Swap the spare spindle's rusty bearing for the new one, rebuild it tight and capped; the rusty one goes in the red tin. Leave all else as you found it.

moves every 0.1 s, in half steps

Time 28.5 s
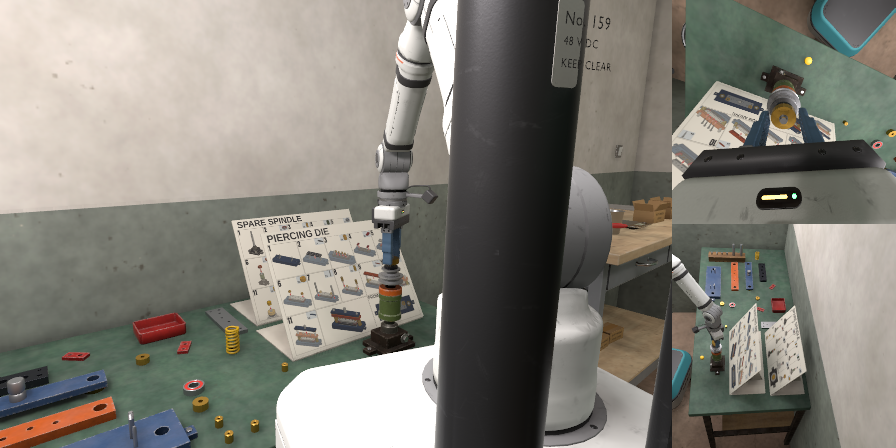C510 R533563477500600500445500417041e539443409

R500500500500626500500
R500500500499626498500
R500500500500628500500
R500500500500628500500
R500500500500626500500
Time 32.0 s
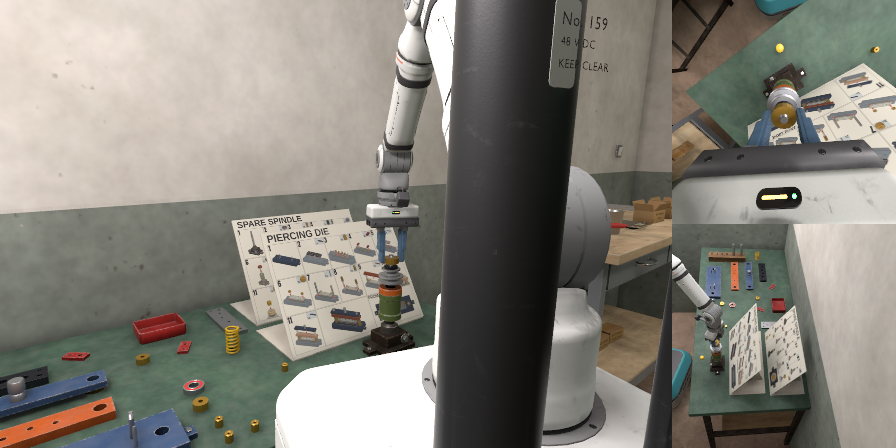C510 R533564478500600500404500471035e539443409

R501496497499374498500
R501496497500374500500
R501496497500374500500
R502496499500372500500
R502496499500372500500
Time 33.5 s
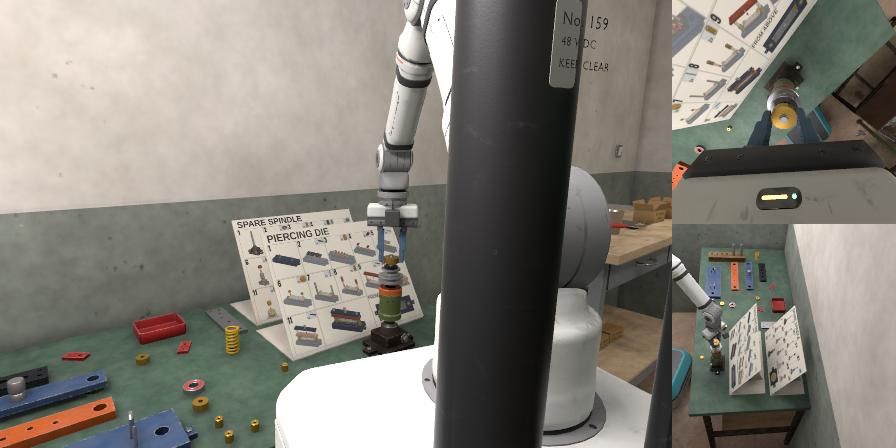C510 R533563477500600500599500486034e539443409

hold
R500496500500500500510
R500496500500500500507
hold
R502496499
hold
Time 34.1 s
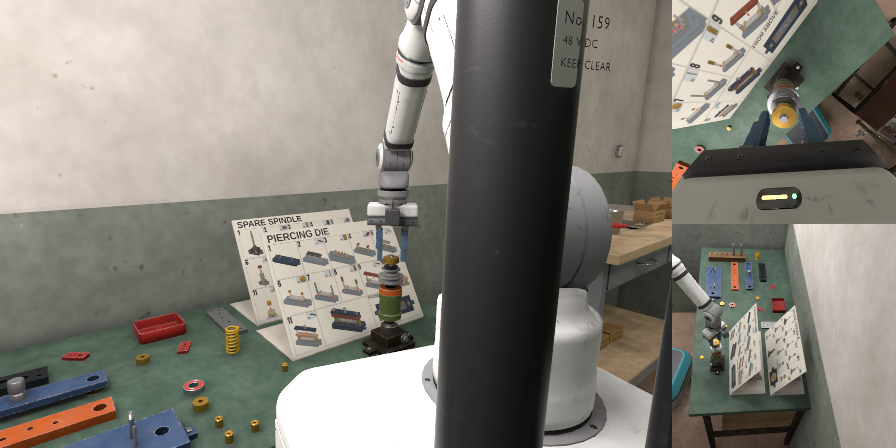C510 R534563477500600500599500486041e539443408

hold
R500500500500528500500
R500500500500576500500
R500500500500612500500
R500500500499624498500
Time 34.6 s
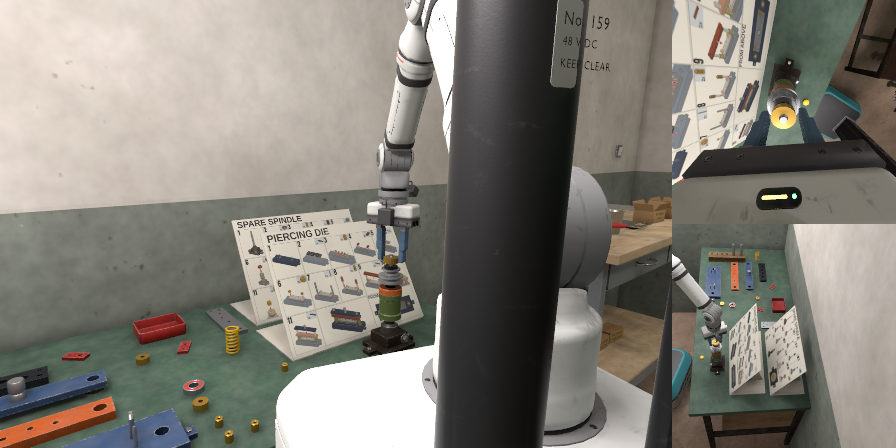C510 R534563477499600500576500436041e539443408

R500500500499626498500
R500500500501626497500
R500500500502628499500
R499500498500628500500
R499500498500626500500
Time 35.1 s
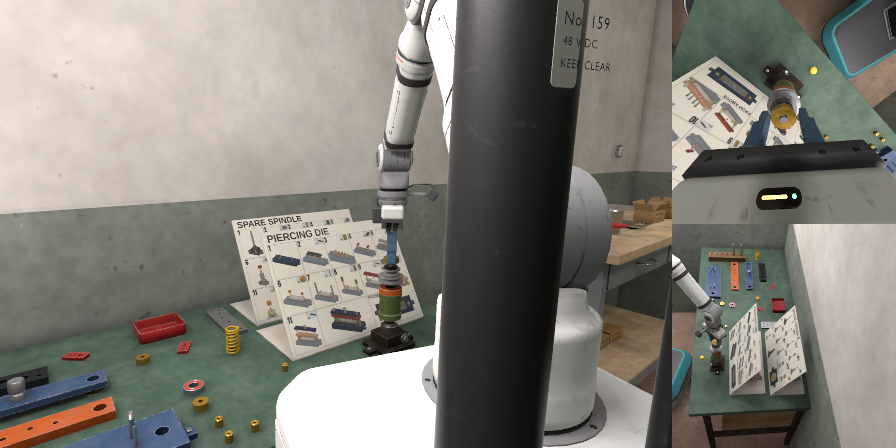C510 R534563477500600500475500403041e539443408

R500500500500626500500
R500500500500626500500
R500500500500628500500
R500500500499628498500
R500500500499626498500
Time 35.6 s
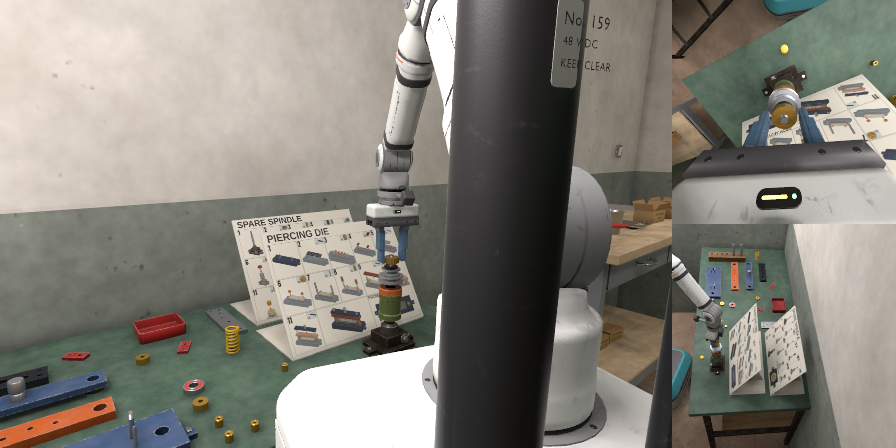C510 R533563477500600500402500481041e539443408

R500500500500626500500
R502500499502626499500
R502500499502626499500
R499500498500626500500
R500500500500628500500
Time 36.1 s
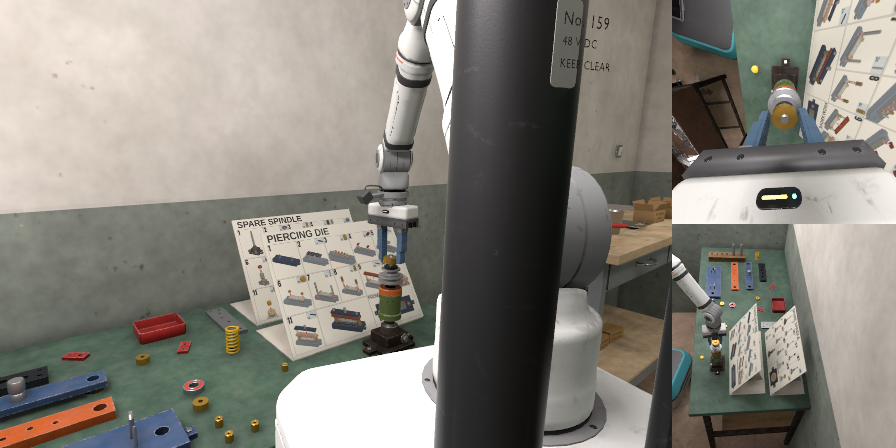C510 R534563477500600500440500580041e539443408

R500500500500628500500
R500500500500626500500
R499500498500626500500
R500500500502626499500
R500500500502626499500
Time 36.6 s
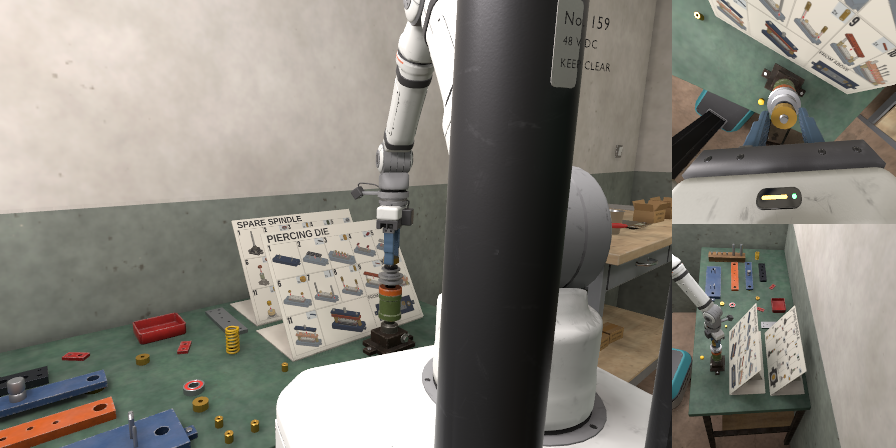C510 R534563477500600500546500589041e539443409

R500500500500628500500
R500500500500628500500
R500500500500600500460
R499500498500552500500
hold
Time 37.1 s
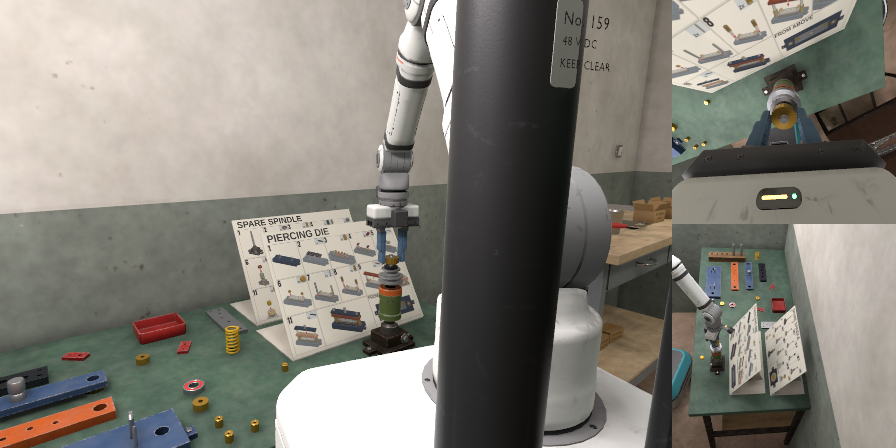C510 R533564477499600500596501529035e539443409

hold
hold
hold
R500498500500472500500
R500498500500426500500
R500498500500388500500
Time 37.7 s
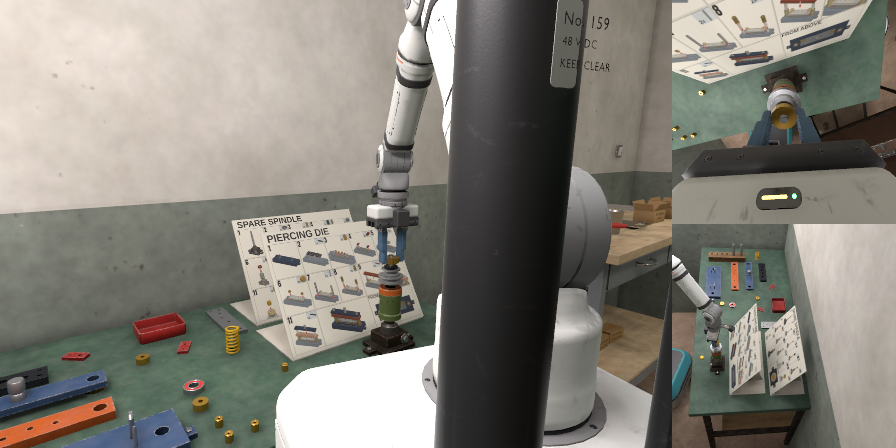C510 R534564477500600500587500550035e539443409

R500498500500374500500
R500498500500374500500
R500498500500374500500
R500498500500374500500
R500498500500372500500
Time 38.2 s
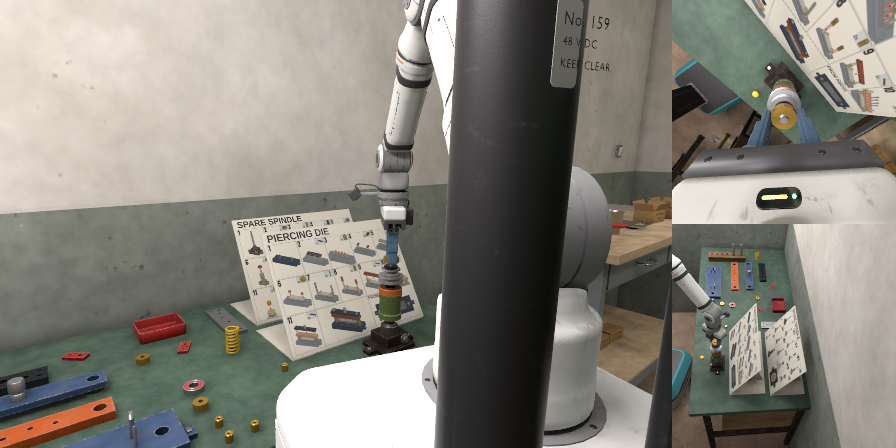C510 R534563477500600500493500600035e539443409

R499498498498372501500
R499498498498372501500
R499496498498374501500
R499496498498374501500
R501496497498374501500
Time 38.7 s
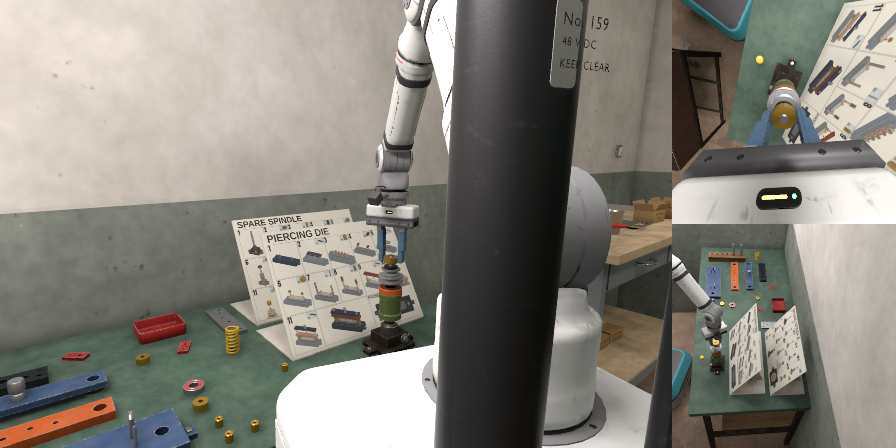C510 R533563478500600500407500537035e539443409

R501496497500372500500
R501496497500372500500
R501496497498374501500
R501496497498374501500
R501496497498374501500
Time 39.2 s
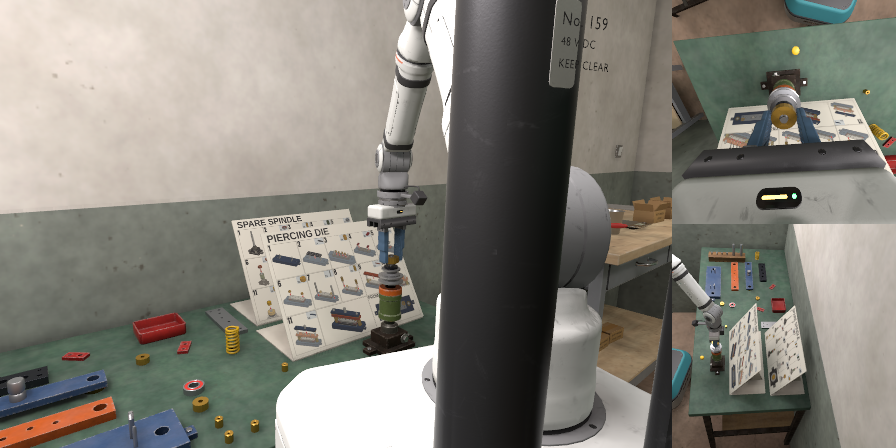C510 R533563478500600500426500432035e539443408

R502496499500372500500
R502496499500372500500
R502496499498374501500
R502496499498374501500
R502494499498372501500
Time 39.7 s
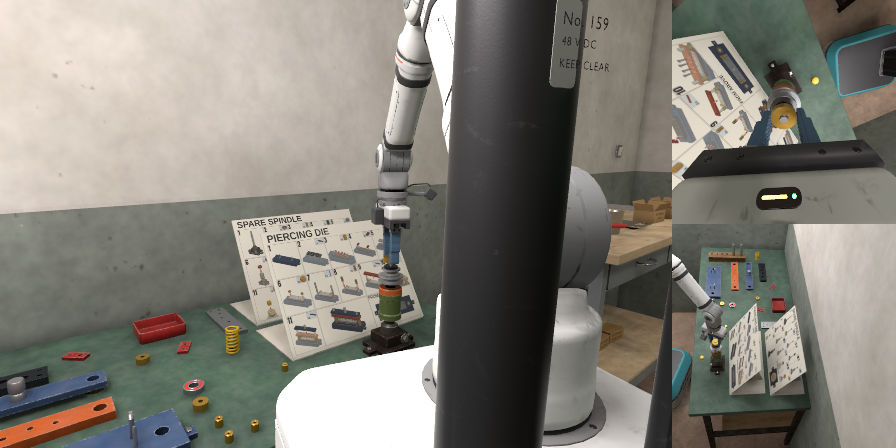C510 R533563477500600500529500404035e539443408

R502494499500372500500
R502494499500374500500
R502494499500374500500
R502494499500400500500
R502494499500448500500
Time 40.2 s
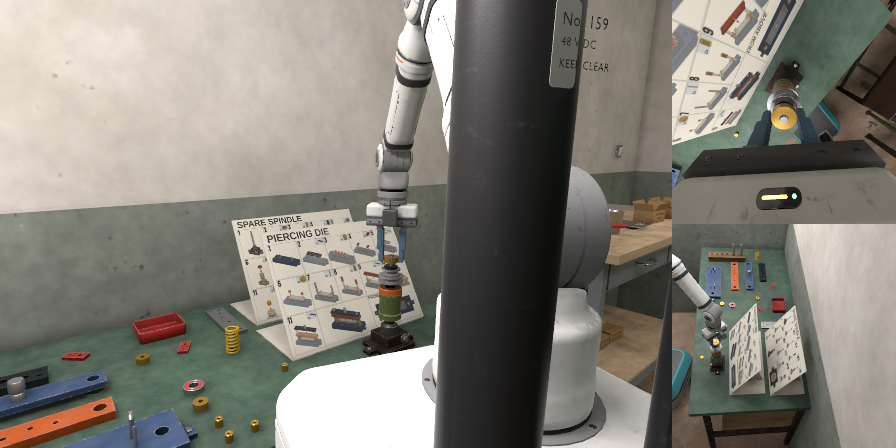C510 R533563477500600500598500479035e539443408

R502494499500484500500
hold
hold
R500494500500500500510
R500494500500500500506
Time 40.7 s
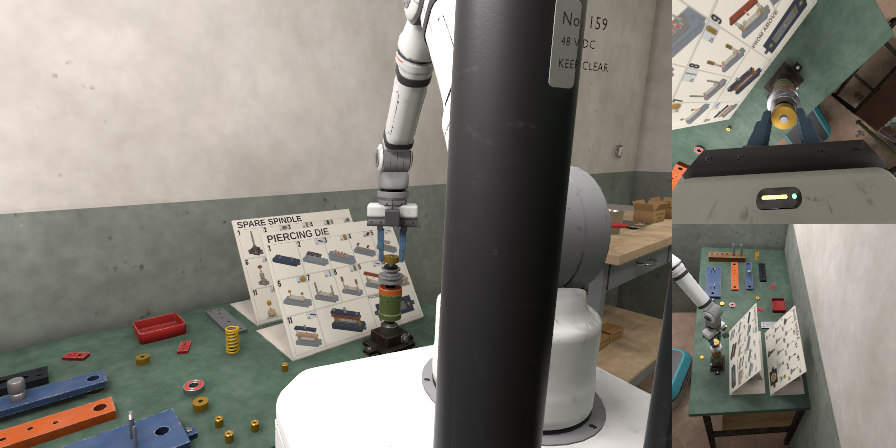C510 R533563477500600500599500486035e539443408

hold
hold
R500502500500526500500
R502502499500568500500
R502502499500602500500
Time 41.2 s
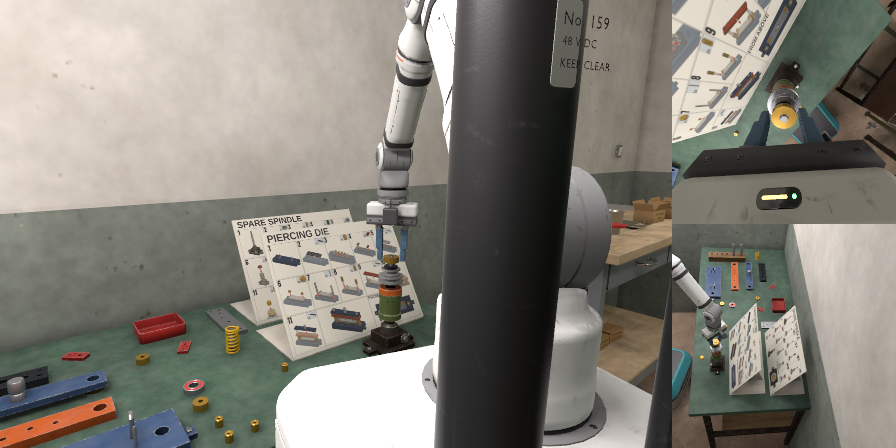C510 R534562477500600500594500466041e539443408

R500500500500614500500
R500500500500616500500
R499500498500616500500
R499500498500616500500
R500500500499616498500
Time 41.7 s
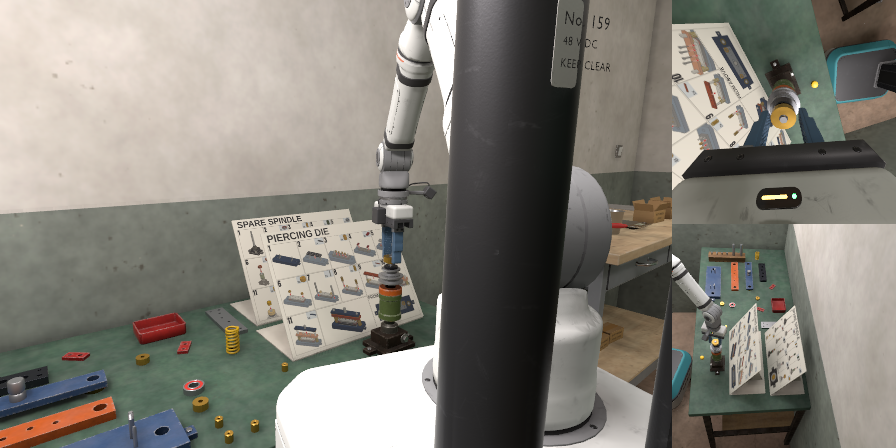C510 R534563477500600500520500402041e539443408

R500500500499616498500
R500500500500616500500
R500500500500614500500
R502500499500614500500
R500502500500616500500
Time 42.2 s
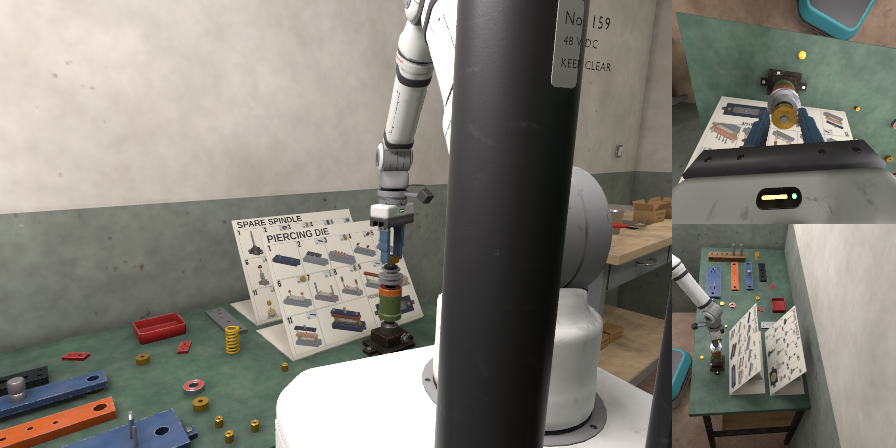C510 R534563477500600500427500432041e539443408

R500500500502616499500
R500500500500592500460
R499500498500548500500
hold
hold
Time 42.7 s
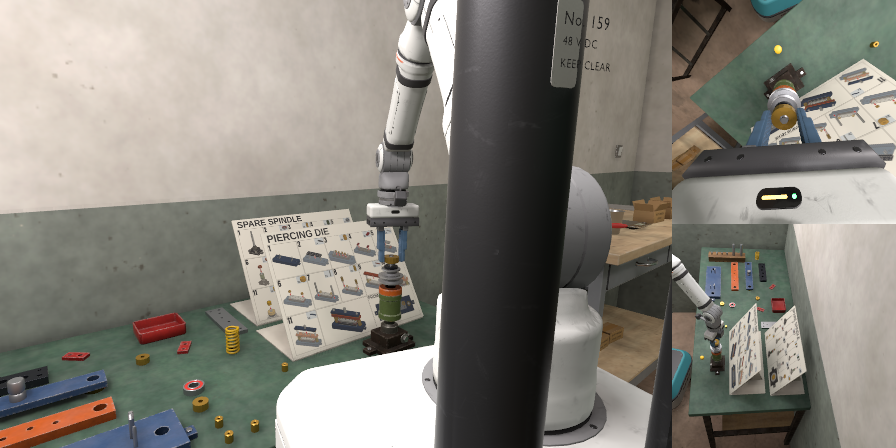C510 R533563477500600500401500488035e539443408

hold
hold
R500498500500476500500
R500498500500432500500
R500498500500398500500
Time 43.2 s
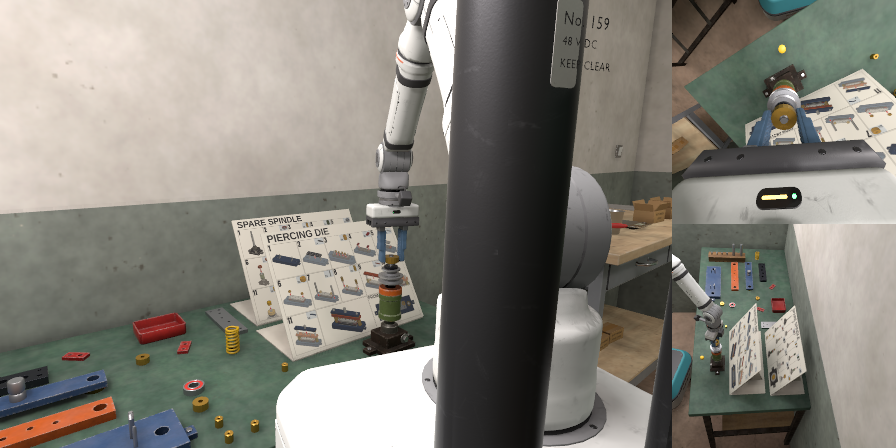C510 R533563477500600500405500468035e539443408

R500498500500386500500
R500496500500384500500
R500496500500384500500
R500496500500384500500
R500496500498384501500
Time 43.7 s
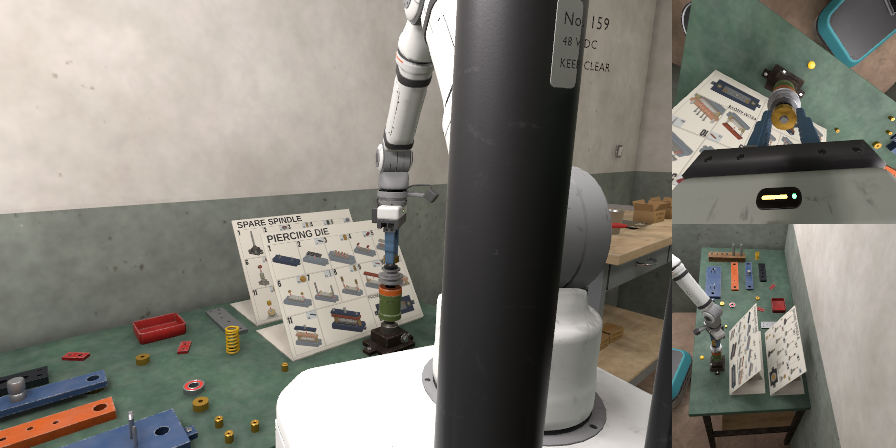C510 R534563477500600500478500402035e539443408

R500496500498384501500
R500496500498384501500
R500496500500384500500
R499494498500384500500
R501496497498384501500
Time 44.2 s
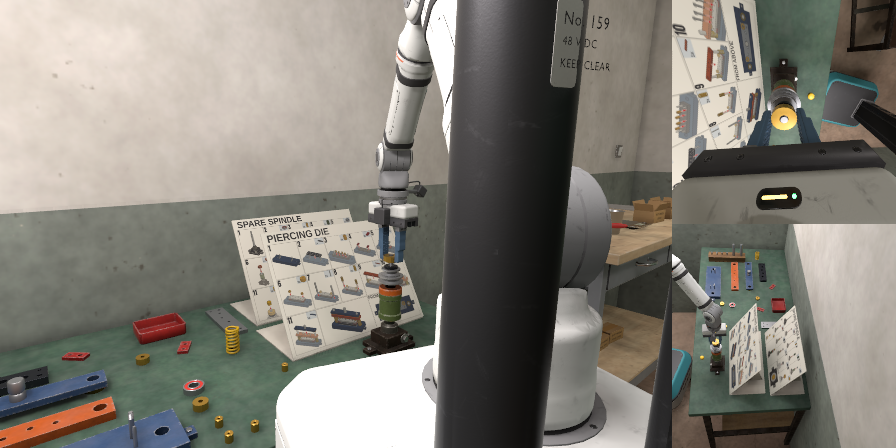C510 R533563477500600500572500431035e539443408

R502498499498384501500
R500500500500410500500
R499500498500452500500
hold
hold
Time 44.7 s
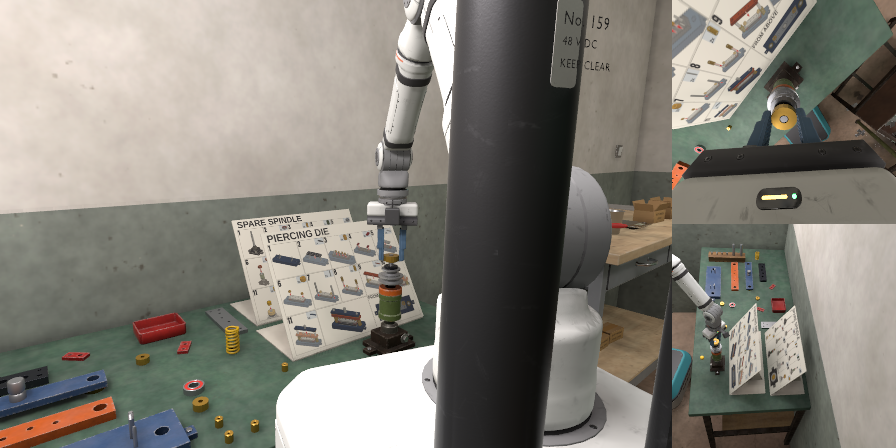C510 R533562477500600500599500486035e539443408

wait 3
R501498497
hold
hold
R501482497
R501468497
R502460499
